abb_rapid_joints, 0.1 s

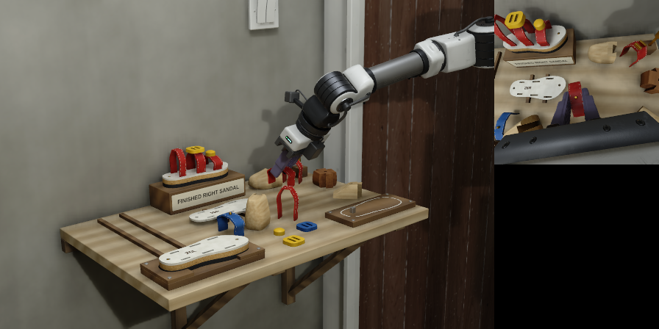R joints 12 98 -101 102 -122 66 78, 763 364 923, 56 24 -79, 39 -92 0, 21. Torso joints 651. Base. Camera -479 1044 1328, 87 -42 -27, -44 -90 -3
MoveAbsJ [12.1,97.9,-101.1,102.5,-122.2,65.7,78.4], vmax, fine, tool0;
g_MoveTo 20.9;
Set_torso [651.0];
Set_base [0.0,0.0,0.0];

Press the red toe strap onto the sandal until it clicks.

MoveAbsJ [7.7,100.3,-98.2,102.3,-119.3,71.0,81.5], vmax, fine, tool0;
g_MoveTo 0.1;
Set_base [-0.1,0.2,0.0];
